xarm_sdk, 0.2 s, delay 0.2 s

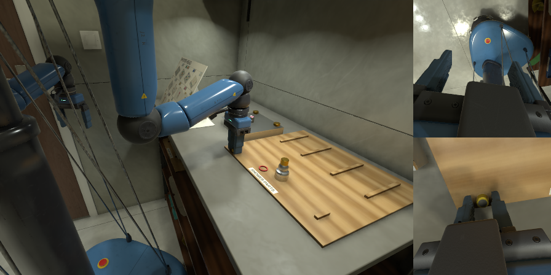R 320 -381 23, 0 0 -100, -75 -66 0, 31. L 243 260 46, 0 0 -100, 25 -97 0, 94. Base. Camera -293 -485 377, 84 29 -46, 33 -94 1
right.set_servo_cartesian([320.1, -380.8, 23.4, 179.9, -0.2, -48.5])
right.set_gripper_position(279)
left.set_servo_cartesian([242.5, 260.3, 45.7, -179.9, 0.1, 14.3])
left.set_gripper_position(850)
base.move(0.0, 0.0, 0.0)

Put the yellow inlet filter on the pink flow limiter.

right.set_servo_cartesian([320.5, -381.1, 23.4, 179.9, -0.2, -48.5])
right.set_gripper_position(153)
base.move(0.2, -0.1, 0.0)
